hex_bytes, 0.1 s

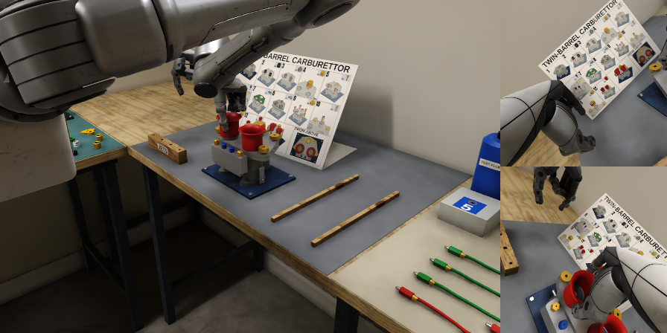R -61 391 1042, 1 100 1, 33 -1 94, 30, tips 13 18 134, 17 80 135, 7 48 68, -11 46 60. L -182 353 1232, 0 100 0, -82 0 -57, 27, tips 14 -20 134, 16 -81 135, 7 -47 80, -11 -44 71. Base. Camera 537, -1 45 89, 100 2 0

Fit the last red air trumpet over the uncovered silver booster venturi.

8017FE810800800800DBF800800800800800800800800800800800800800800800800800800BBC800800800800800800800800800800800800800800800
